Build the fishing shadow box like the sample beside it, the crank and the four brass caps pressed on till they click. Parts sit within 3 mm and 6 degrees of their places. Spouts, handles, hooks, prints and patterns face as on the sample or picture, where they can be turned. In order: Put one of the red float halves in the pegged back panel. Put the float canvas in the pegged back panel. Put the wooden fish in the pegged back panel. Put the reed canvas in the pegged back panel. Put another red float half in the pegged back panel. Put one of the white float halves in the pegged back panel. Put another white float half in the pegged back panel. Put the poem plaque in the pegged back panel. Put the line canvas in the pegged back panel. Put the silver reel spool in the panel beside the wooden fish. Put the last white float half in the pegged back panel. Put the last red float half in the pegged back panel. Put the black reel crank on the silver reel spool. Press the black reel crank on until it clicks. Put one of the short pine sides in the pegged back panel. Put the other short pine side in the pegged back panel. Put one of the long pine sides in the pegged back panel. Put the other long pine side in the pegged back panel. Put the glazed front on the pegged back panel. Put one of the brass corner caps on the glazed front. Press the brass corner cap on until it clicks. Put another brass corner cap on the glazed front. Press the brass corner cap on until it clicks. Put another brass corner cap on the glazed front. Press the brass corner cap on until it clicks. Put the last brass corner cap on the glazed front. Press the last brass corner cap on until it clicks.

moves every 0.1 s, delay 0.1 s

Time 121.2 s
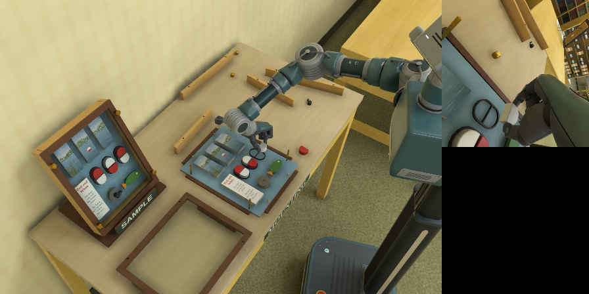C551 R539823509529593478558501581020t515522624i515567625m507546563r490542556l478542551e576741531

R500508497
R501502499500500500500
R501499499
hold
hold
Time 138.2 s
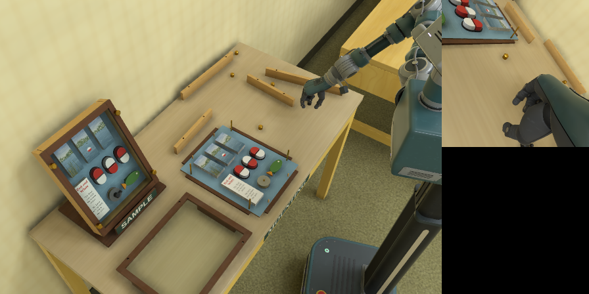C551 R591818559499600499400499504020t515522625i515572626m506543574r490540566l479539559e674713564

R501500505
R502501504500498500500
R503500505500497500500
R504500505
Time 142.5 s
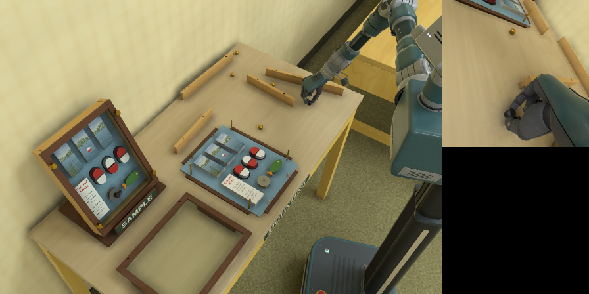C551 R595833580500600500402500479005t515532624i516560625m506543571r490540563l479539557e649712570

Rm500500497l501500497
R501496498t501511497m500500497r500500497
R501487497m500500497l500500498
R498475495m500500497r500501497l500500498
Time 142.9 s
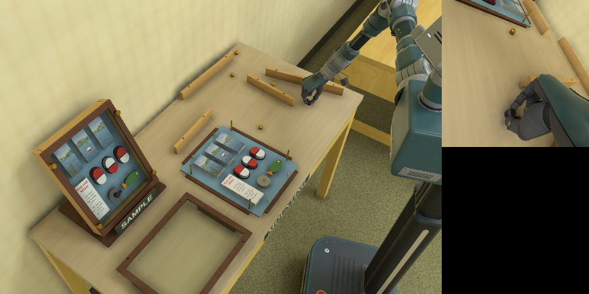C551 R595833580500600500402500479005t515532624i516560625m506544568r490540560l479539554e649710569

R495463490500503500500
R491459480500506500500t501512497m500500497r500501498l500501499
R484462466500509500500
R481471459500509500500
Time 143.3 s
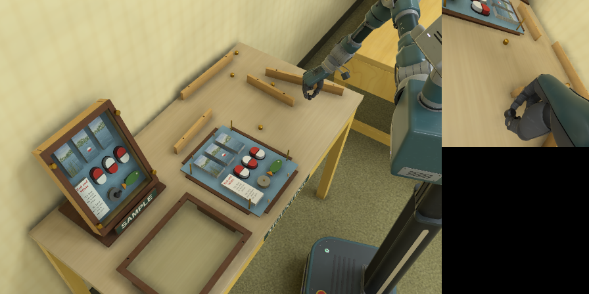C551 R592819575500600500401500484005t515532624i516560625m507544564r490541557l479540552e651697567

R484483464500507500500m500501499r500501499l500501499
R489493474500505500500
R491498479500504500500
R490499479500504500500r499501499l500501499
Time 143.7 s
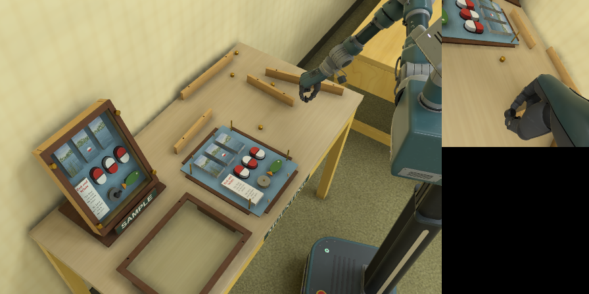C551 R587813563500600500400500494005t515532624i516560625m507545563r490542557l478541551e663702566

R489498478500504500500
R488498476500505500500
R483499463500508500500
R475500449500512501500
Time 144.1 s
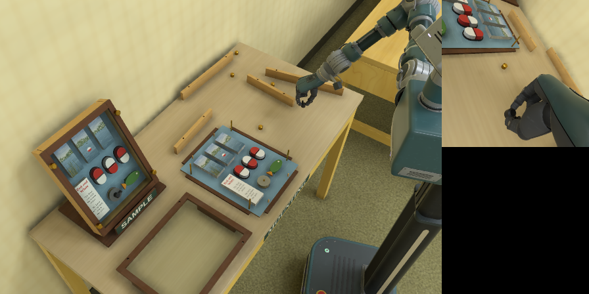C551 R582813554501600500400501500005t515532624i516560625m507545563r490542556l478542551e666712567

R469499441501515501500
R468499440501516501500
R469499440500516500500
R470499440500516500500
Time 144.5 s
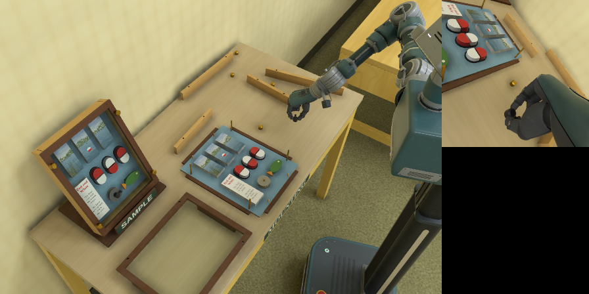C551 R570813531500600500402500520005t515532624i516560625m507545563r490542556l478542551e655733568

R471499440501516500500e451574481
R471499440501515500500
R471500440500515500500
R470500440500514500500
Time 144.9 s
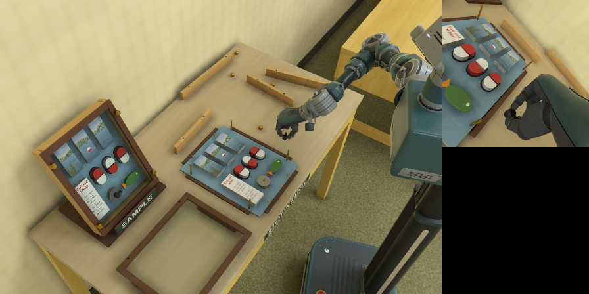C551 R557813508500600500408500540005t515532624i516560625m507545563r490542556l478542551e633762557

R471502439501513500500
R471504440501512500500e444537444
R475511446500510500500e454527448
R479517456500508500500
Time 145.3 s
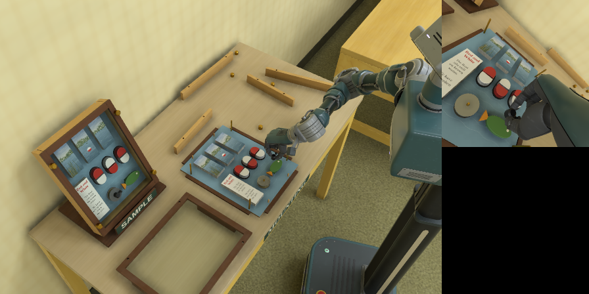C551 R545814485499600500417499556005t515532624i516560625m507545563r490542556l478542551e611778536

R488522472
R494521485500502500500
R499515495
hold
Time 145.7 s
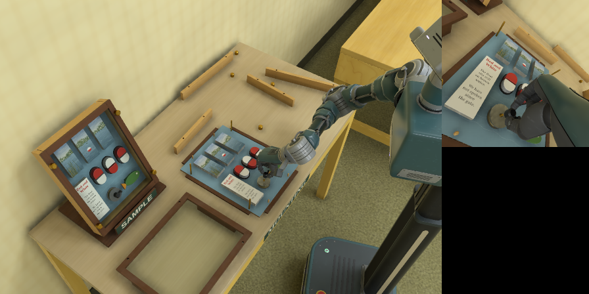C551 R540822475500600500421500561005t515532624i516560625m507545563r490542556l478542551e608783527

hold
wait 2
R500500499
R499500499
hold
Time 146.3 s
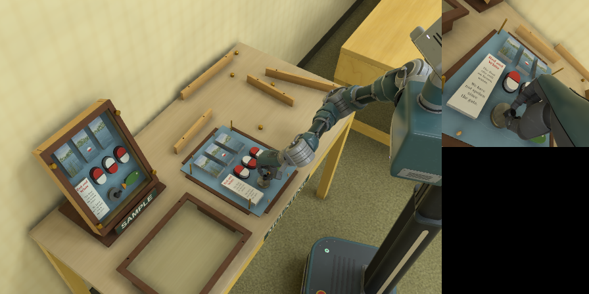C551 R540823475500600500421500561005t515532624i516560625m507545563r490542556l478542551e608783527

hold
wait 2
R500501500
R500502500499501499500
R500504500
